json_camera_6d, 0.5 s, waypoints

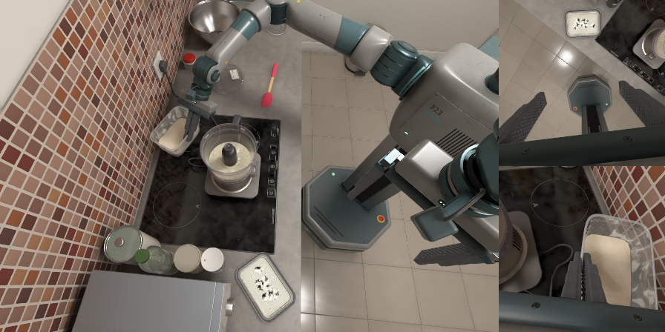R -230 -108 949, -36 77 53, -86 -49 13, 3. L 230 94 418, -1 42 91, -64 -70 31, 128. Camera 946, 2 -42 -91
{"right": {"position": [-0.230, -0.108, 0.949], "rotation": [-0.361, 0.404, -0.841, -0.861, -0.491, 0.134], "gripper": 0.003}, "left": {"position": [0.230, 0.094, 0.418], "rotation": [-0.767, 0.578, -0.280, -0.642, -0.699, 0.315], "gripper": 0.128}}

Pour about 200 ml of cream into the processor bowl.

{"right": {"position": [-0.202, -0.154, 0.852], "rotation": [-0.036, 0.513, -0.858, -0.985, -0.161, -0.055], "gripper": 0.000}, "left": {"position": [0.229, 0.094, 0.419], "rotation": [-0.767, 0.578, -0.280, -0.642, -0.699, 0.316], "gripper": 0.128}}
